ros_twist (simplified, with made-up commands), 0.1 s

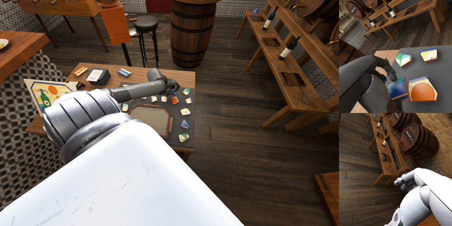R 560 -232 1346, 0 0 -100, 100 0 0, 96, tips 17 -13 122, 29 106 123, 6 107 125, -18 107 121. L 493 457 876, 2 1 -100, -100 -2 -2, 21, tips 17 -20 108, 26 -72 109, 6 -44 67, -13 -40 59. Base. Head 47 57. Camera 98 51 1513, 37 39 -84, 73 -68 0

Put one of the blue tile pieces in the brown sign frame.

right_twist: {linear: {x: 0.000, y: 0.000, z: 0.000}, angular: {x: 0.00, y: 0.00, z: 0.00}}
right_gripper: {position: 0.096}
right_thumb: {thumb_x: 0.000, thumb_y: 0.000, thumb_z: 0.000}
right_index: {index_x: 0.000, index_y: 0.000, index_z: 0.000}
right_middle: {middle_x: 0.000, middle_y: 0.000, middle_z: 0.000}
right_ring: {ring_x: 0.000, ring_y: 0.000, ring_z: 0.000}
left_twist: {linear: {x: -0.229, y: -0.075, z: 0.000}, angular: {x: 0.02, y: -0.03, z: 0.68}}
left_gripper: {position: 0.007}
left_thumb: {thumb_x: 0.000, thumb_y: 0.000, thumb_z: 0.000}
left_index: {index_x: 0.000, index_y: 0.000, index_z: 0.000}
left_middle: {middle_x: 0.000, middle_y: 0.000, middle_z: 0.000}
left_ring: {ring_x: 0.000, ring_y: 0.000, ring_z: 0.000}
cmd_vel: {linear: {x: 0.000, y: 0.000}, angular: {z: 0.00}}
head: {pan: 0.00, tilt: 0.00}
